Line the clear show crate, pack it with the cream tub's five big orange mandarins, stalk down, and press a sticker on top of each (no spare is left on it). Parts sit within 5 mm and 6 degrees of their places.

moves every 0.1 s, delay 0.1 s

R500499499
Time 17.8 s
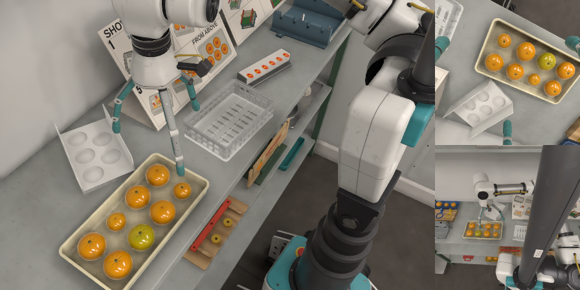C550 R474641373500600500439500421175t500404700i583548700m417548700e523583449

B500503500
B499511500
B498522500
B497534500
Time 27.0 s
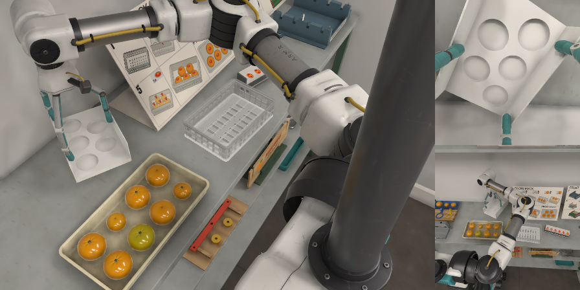C550 R416672404500600500413500450147t500425702i572540700m428540700e507606419

Ri515525491
Ri515525491m485525491
Ri516525491m484525491
R501492499
R501480499i514524491m485525491
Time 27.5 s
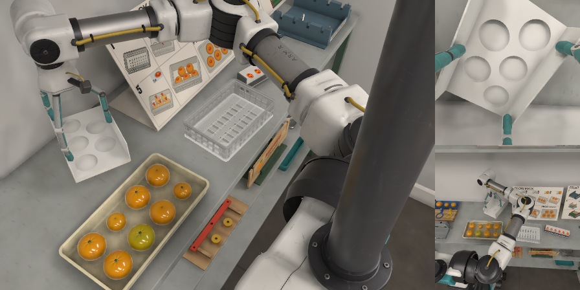C550 R416672404500600500413500450150t500426702i575542700m426542700e507606419

R508467497500497500500i511523491
R521460494500492498500i510522492m490523492
R539463491500484497500e524482511
R558474487500477495500i509522492m491522492e536486517
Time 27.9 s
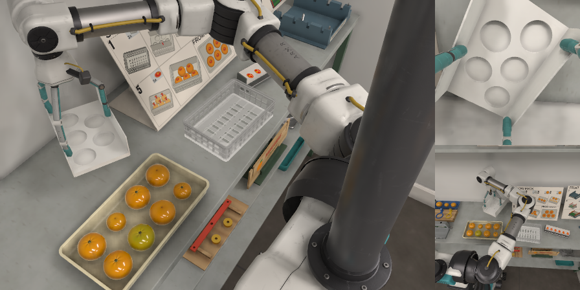C550 R418664404500600500415500448153t500428702i577544699m423544699e508603420

R571484485500472494500i508522492e546491521
R579491483500469493500i508522493m492522493e551488520
R581493482500467492500i507522493e552485517
R582494481500467491500m493522493e551485514
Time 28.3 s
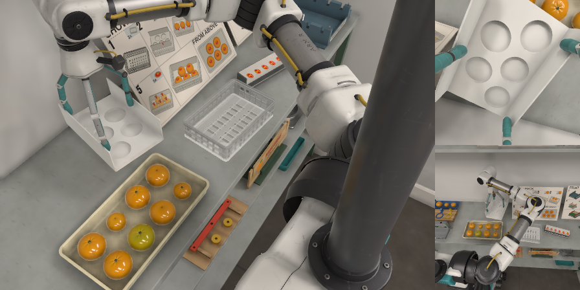C550 R438658400505600501432505427153t500428702i577544698m423543699e521599426

R582493481499467491500i506521494e553481510
R582494481499467491500m494522493e553486509
R580493485499467491500i505521494m494522494e552489507
R578494491499467491500i504521495m495522495e554488504
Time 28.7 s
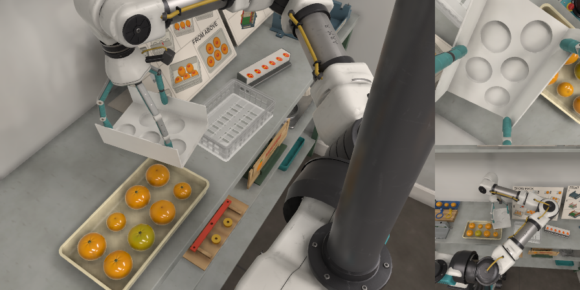C550 R464656395512599505463509408153t500428702i577544698m423543698e538593430

R571494507499467491500e557490502
R562494528499466491500i503520496m496522495e562495501
R555493547500465491500e565499499
R550493559500465492500i502520496m497521495e563507497
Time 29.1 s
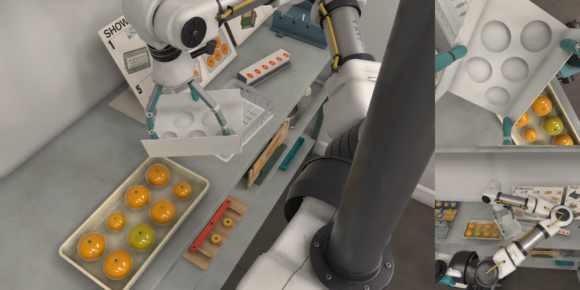C550 R488654396518598510500510401153t500428702i577544699m423543699e556589431

R548493563500465492500e561515496
R548493564500465492500i501520496m498521495e560523495
R548493565500464491500i500520495m499521495
R548493565501464492500
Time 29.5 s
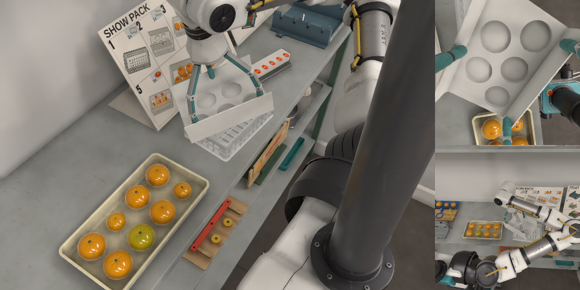C550 R504652416520596517538508408153t500428702i577544699m423543699e576592430

R546496562501466492500i499519496e553528488
R542502556501469493500m500521496
R532510543501476494500i498519497m501521496
R520518526501485496500i497519497
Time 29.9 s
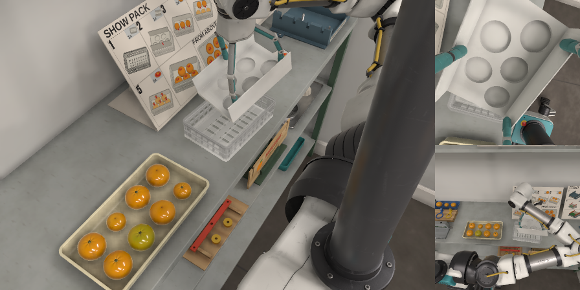C550 R519651438520595524569504428153t500428702i577543699m423543699e593601427

R509519511m502521496
Ri496519497
Rm503520496
Ri495518498
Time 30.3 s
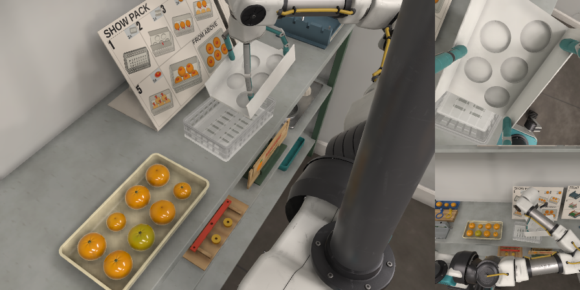C550 R524657445520594527578501438153t500428702i577544699m423543699e599606425

R500499498i494518498m504520497
hold
R499499498m504520497
R494501492499499503500i496519497m504520497
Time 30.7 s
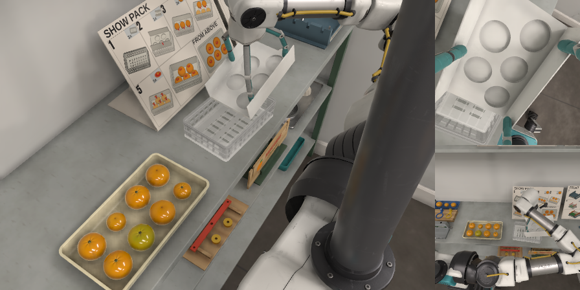C550 R524657445520594528578502438150t500428702i574542700m425543699e599606425

R488503485498499506500i497520497
R479506473497498510500i498520497
R473509465496498513500
R474513465496498513500m504519497
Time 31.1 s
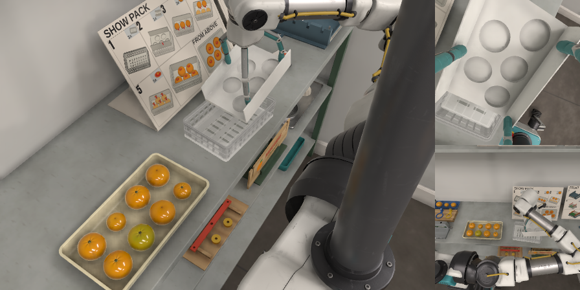C550 R520658441515595527579505439149t500428702i573542700m425544699e599606425

R480515471497499512500i498521496
R489514479498499509500m504518498
R496512485499500507500i499521496
R500509488498500504500
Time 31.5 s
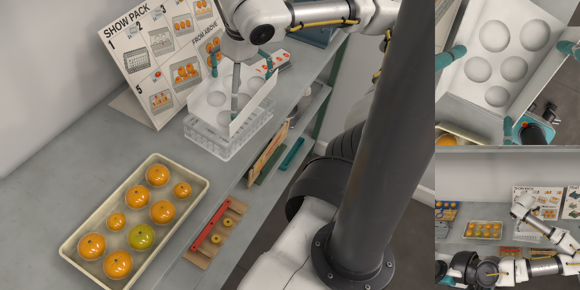C550 R512663432502597524579513440149t500428702i573542700m425544699e600608425

R501507489497500502500
R499505493496500500500
R498505497495500498500i500522496m505517498
R498507502493501496500
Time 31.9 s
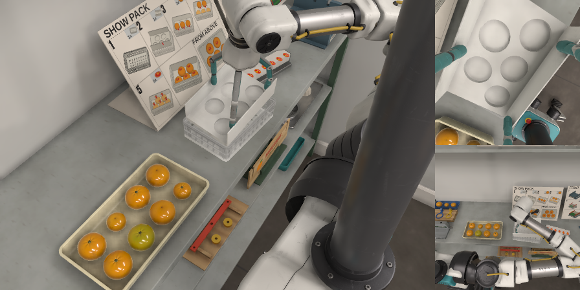C550 R512666429499598521578514439149t500428702i573542700m425544700e602609424

R498509505492501496500
R499512507490501498500i501522495m504517497
R501515507490500500500
R502514506491500502500m503517497
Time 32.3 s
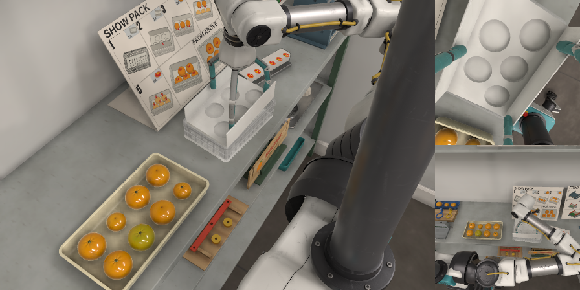C550 R511669429503599513578506438148t500427702i573542700m427543700e600609425

R502512504493500502500i502523495
R501507502496500502500
hold
Rm503516497
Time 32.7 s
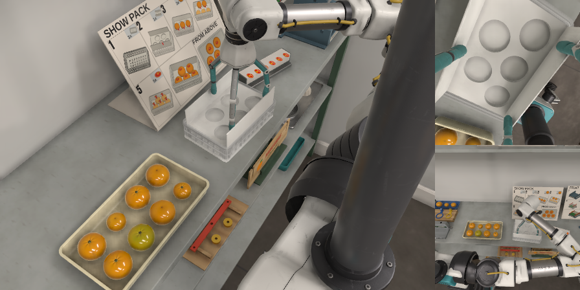C550 R512674431501600504578501437148t500428702i572542700m427543700e602611424

Ri503523495
hold
Rm502516498
R500501498i504524495
R501506499
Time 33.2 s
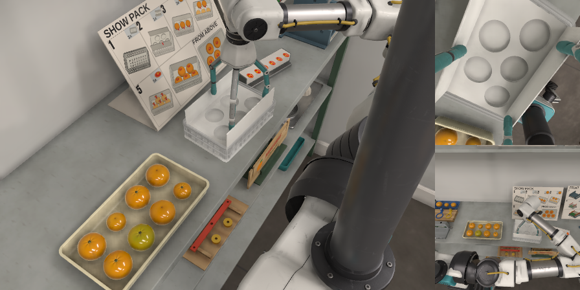C550 R512674431501600503578502438148t500428702i572542700m427543699e602611424

R501514499i504524494
R501521500i505524494
R500522500499500501500i505524493
R500517500m502515497
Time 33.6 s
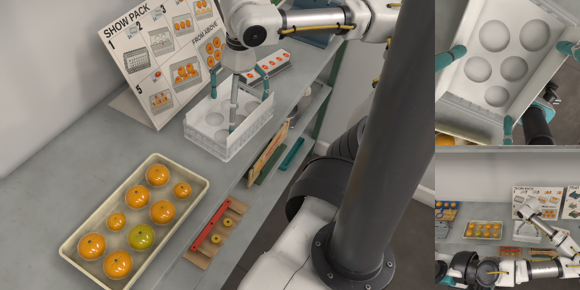C550 R512679431501600503578501437148t500428702i572542700m427543700e603612423

R500510499t500491496i498505498m505501499
R501504498t500500497i493497499m509495500
R501501497t500498498i490494500m511493500
Rt500503500i495496501m505496501
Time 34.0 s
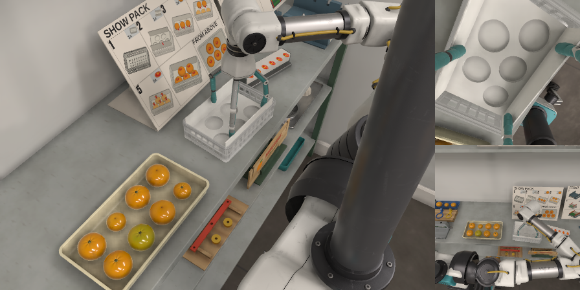C550 R512683431500600502578502437138t500426699i566539699m435539699e604613423

Ri495496500m504497500
Rt500518501i479488502m520488502
Rt500501500i499499500m501499500
Ri504502499m496502499
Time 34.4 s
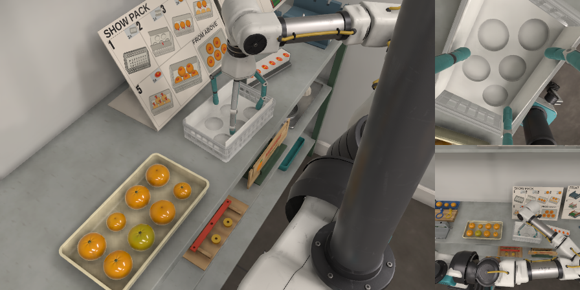C550 R512683431500600502578502437109t500438700i552530701m448530701e604613423

hold
hold
R501491499
R500482498
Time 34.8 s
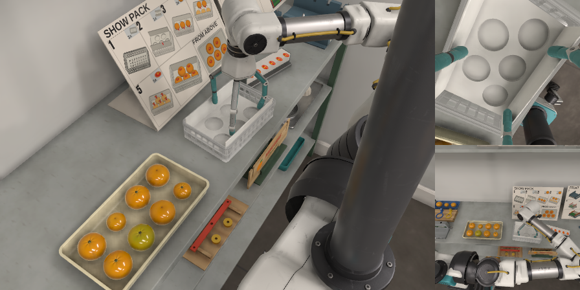C550 R512683431500600502578502437128t500430700i561535699m439535699e604613423

R496471494501503500500
R489466488503506500500t500502500i497498501m503498501
R475473474505514500500t500508500i492495501m508495501
R462485461508522501500t500512500i489494500m511494500
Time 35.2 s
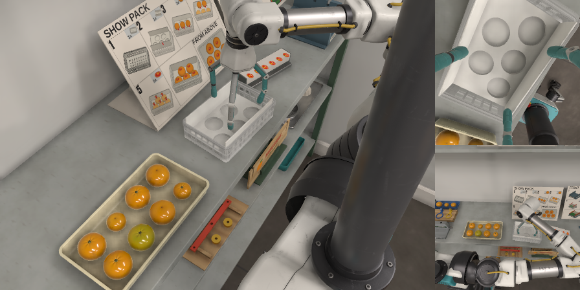C550 R511675430500600504576503435124t500431700i559534700m441534700e603612424

R452496450509528501500t500511500i490494500m509495500
R447502445510531502500t500512500i490494500m510495500
R445504442510532502500t500512500i490494500m510494500e417461516
R444505442511532503500t500512500i490494500m510494500e407456509
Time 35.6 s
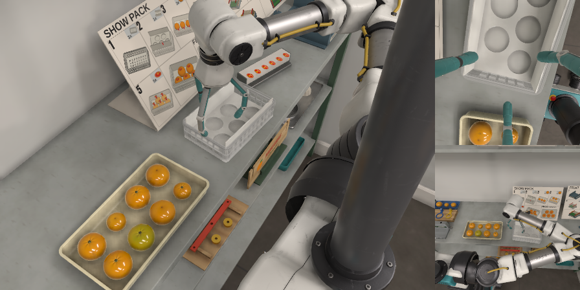C550 R496673416501599514554511416093t500448700i546526700m454527700e586606430

R444504442511533502500t500504500i497498500m503498500
R445505443511533502500t500512498i485492498m515491498
R445505444511533503500t500502500i498499500m502499500
R446505445510531503500t500503500i496498500m504498500
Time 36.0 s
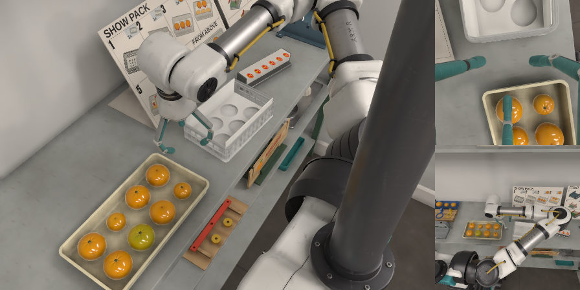C550 R478675398507597525521523405063t500461699i532519699m467519699e553592431

R454504452509527503500t500498501i503502501m497502501e415488473
R464503462507521502500e436491475
R478501476504513502500i501500500
hold
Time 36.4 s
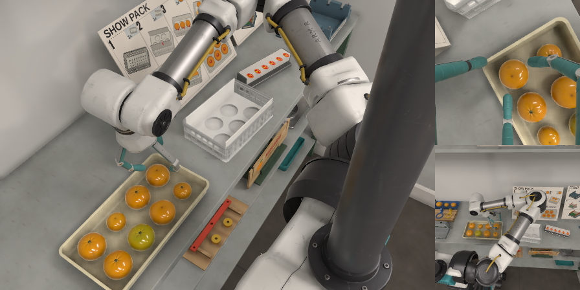C550 R464677384513594532493533406067t500460700i534520700m465520700e522587423

hold
hold
R501499499500500500500
hold
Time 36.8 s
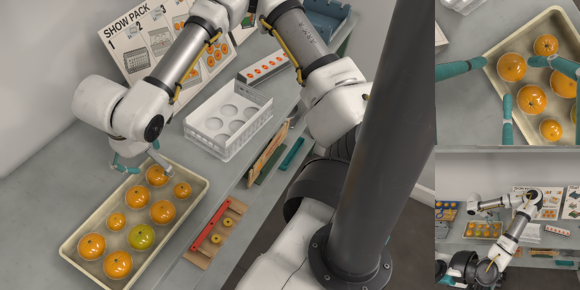C550 R463677383513594532489533406067t500460700i535520699m465520700e518586421

R500503499
R499511499
R499521499
R500531500
R501533501
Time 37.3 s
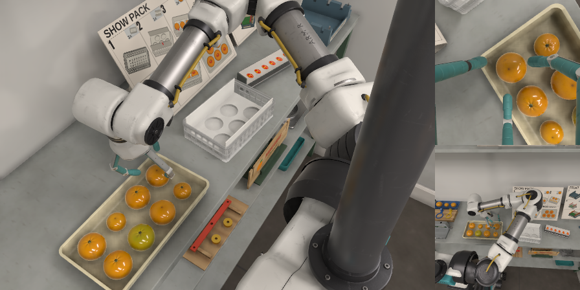C550 R463679383513594532489533406067t500460700i535520699m465520700e517588421

R502528503
R502519503
R502510502
R501505500t500506500i495497500m505497500
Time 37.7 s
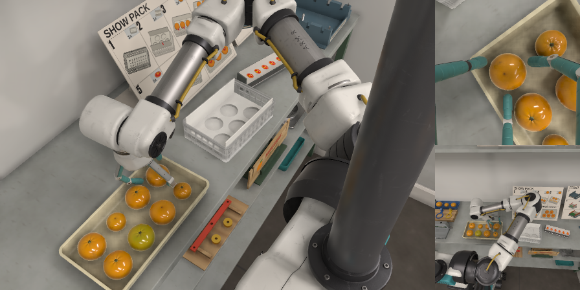C550 R463689384513594532489533406067t500460700i535520699m465520700e516594422

Rt500511500i490495500m510494500
Rt500512500i489494500m511494500
Rt500503499i496498499m504497499
Rt500507498i490494497m510494497
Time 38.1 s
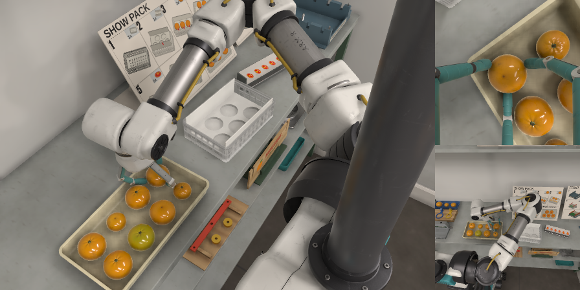C550 R463690384513594532489533406054t500468700i529517700m471517700e516595422

Rt500512496i483490494m517490494
Rt500513497i482490495m518490495
Rm517491495
R500495499
R501488499
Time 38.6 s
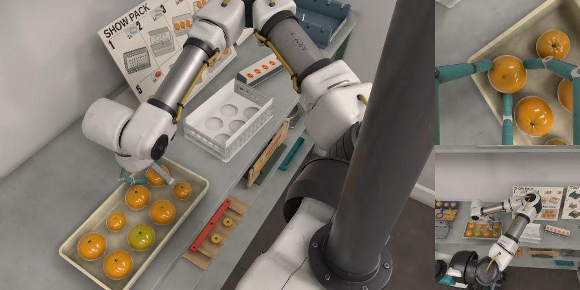C550 R463691384513594532489533406051t500469699i528516699m472516699e516595422

R500478499e506486500
R501467498e510479499
R504461502500503500500
R512461510500508500500
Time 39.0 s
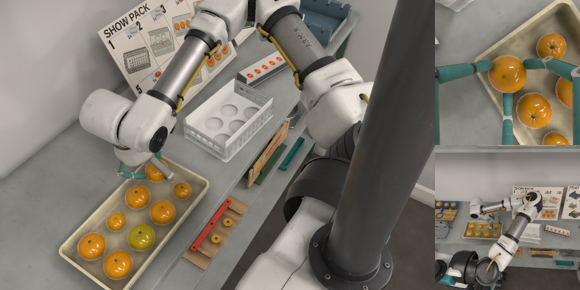C550 R463684384513594532489533406051t500469699i528516699m473516699e517592422

R525468524500516500500
R539477538500525500500
R550484549500531499500e564500519
R556489555500535499500e572503518
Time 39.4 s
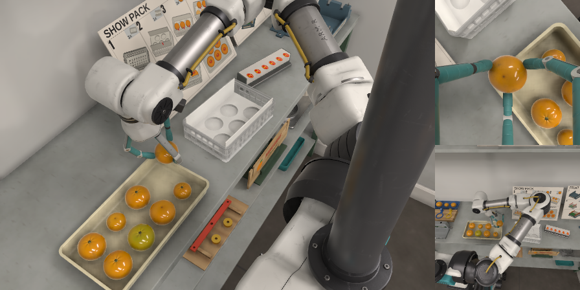C550 R472674392518594529473533410051t500469699i528516699m473516699e528586425

R558489557501536499500
R558490557501537499500
R559489557501537499500
R559490557501537499500
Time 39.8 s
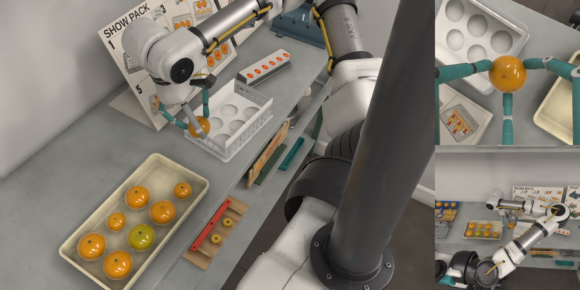C550 R490671410528594519440533427051t500469699i528516699m473516699e551588430

R559489557501537500500i483492495m516490495e572521499
R559489557501537500500e568522495
R558491556501536499500e562520492
R557494553500534499500
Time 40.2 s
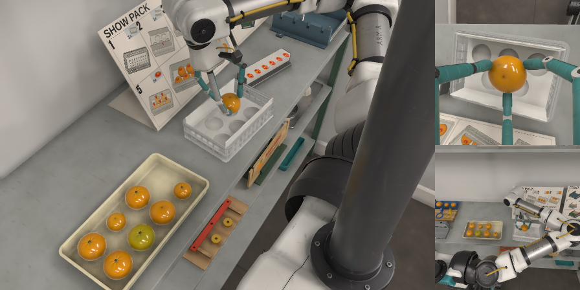C550 R509668428533594506416532457051t500469699i528516699m472516699e574594431

R547500544500528499500
R532508529501519499500
R517511515501510499500
R506509505
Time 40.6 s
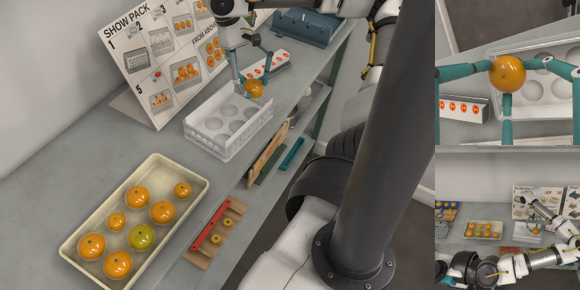C550 R524669442534594496407533484051t500469699i527516699m472516699e589601428

hold
hold
R500499498501500500500
hold
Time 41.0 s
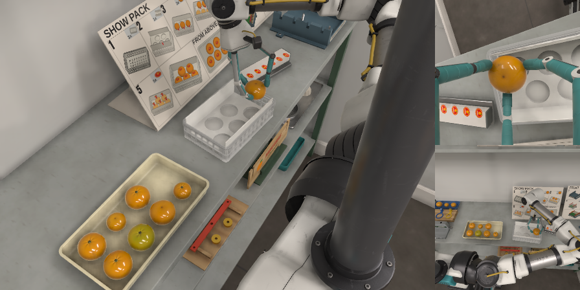C550 R525671443534594495407533486051t500469699i527516699m472516699e590602428

hold
R500506498
R500515498
R500528498i484491496m517492495
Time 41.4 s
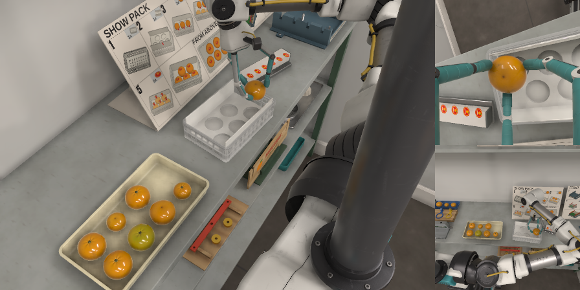C550 R524672443534594496407533486051t500469699i527516699m472516699e590602428

R500537498
R500538498
R500534498
R501524498e499505500
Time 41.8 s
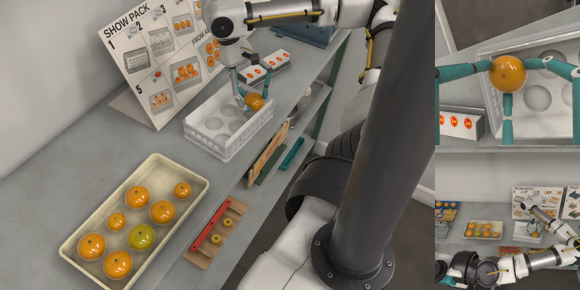C550 R524684442535594496407534486051t500469699i528516699m473516699e589605429

R501515498t500509498i487493497m512493497e500501499
Rt500503499i496498499m504498499
R500502498t500499500i501500500m499500500
Rt500499500i501501500m499501500
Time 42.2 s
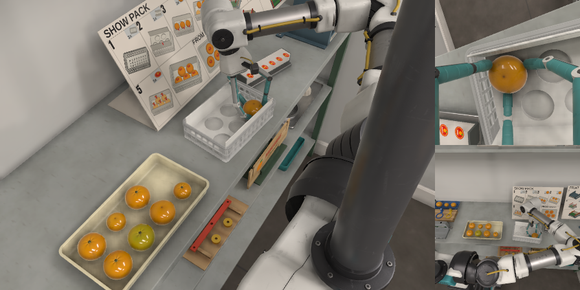C550 R525689442534594496407534486053t500468699i529516699m472517699e589606429

Rt500498500i501501500m499501500
Rt500498500i502501500m499501500
Rt500498500m499501500
Ri501500500
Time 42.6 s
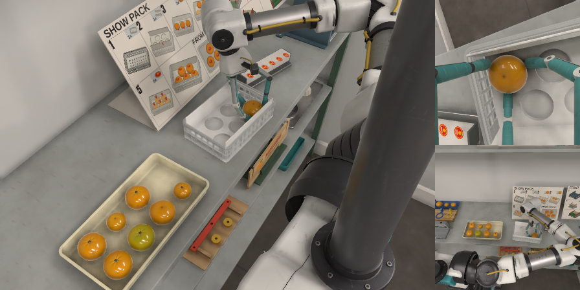C550 R524689442534594496407533486057t500466699i531518699m470518699e589606429

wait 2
R498493499
R496487499
R494475500
R492466499t500499500
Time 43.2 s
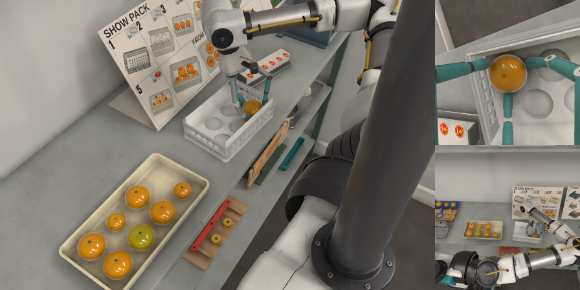C550 R524688442534594496407533486059t500465699i531517699m469519699e589605429

R489460492498497501500i500501500m499500500
R484462482496493501500t500496500i502502500m497501500
R476473465492486502500i503502500m496501500
R467485451490480503500t500497501e476484504
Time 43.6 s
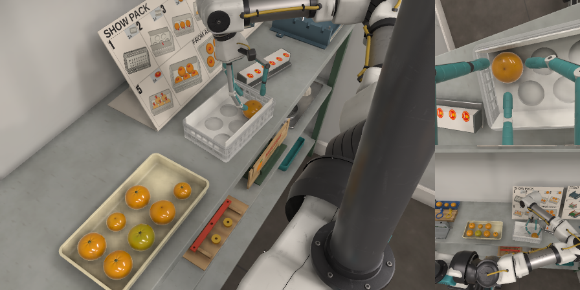C550 R521677441533594495407532483061t500463699i532518699m468519699e587602429

R460495440487475504500
R457499436486473504500
R457501434485473505500
R456502434485473505500
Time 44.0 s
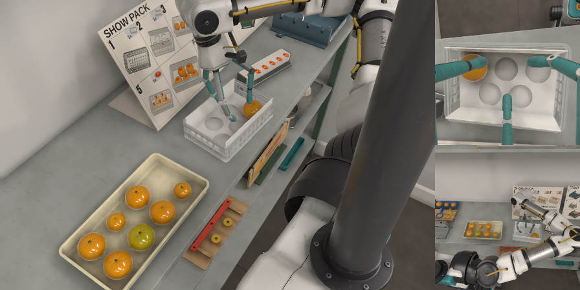C550 R509674424532594492413526457066t500460700i534519699m465519699e578597431

R456502434485473505500e452489503
R456502434485473505500
R456502434485473505500
R457502434485473505500
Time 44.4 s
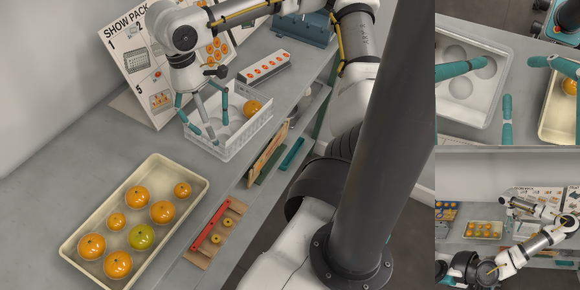C550 R495675403531594487429513430066t500460700i534519699m465520699e561593432

R456502434485472506500e443499495
R456502434485472506500
R455502434485473506500
R457502436486474505500
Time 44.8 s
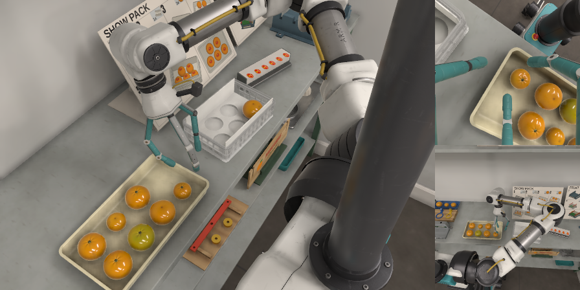C550 R481676382531593481454497411066t500460700i534519699m465520699e542592430

R463502445488478504500e447510486
R471502456490482503500e459509488
R483500472e477506493
R492500486496495502500e491504497
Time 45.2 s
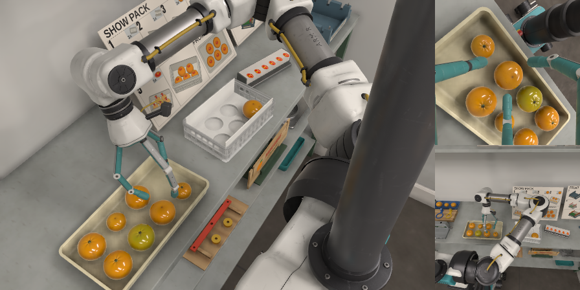C550 R469677364533592477479483404066t500460700i534519699m465520699e523594426

hold
hold
hold
R500507498
